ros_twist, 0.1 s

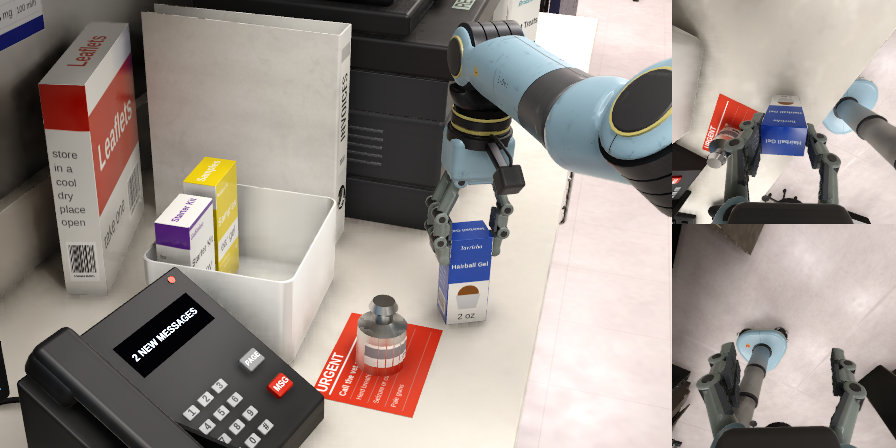R 516 -241 215, 0 0 -100, 0 -100 0, 104. L 322 462 93, 0 0 -100, -16 -99 0, 49. Camera -493 911 634, 82 -29 -49, -32 -95 3

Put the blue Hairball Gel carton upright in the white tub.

right_twist: {linear: {x: 0.000, y: 0.000, z: 0.000}, angular: {x: 0.00, y: 0.00, z: 0.00}}
right_gripper: {position: 0.104}
left_twist: {linear: {x: 0.001, y: -0.001, z: 0.059}, angular: {x: 0.00, y: 0.00, z: 0.00}}
left_gripper: {position: 0.046}
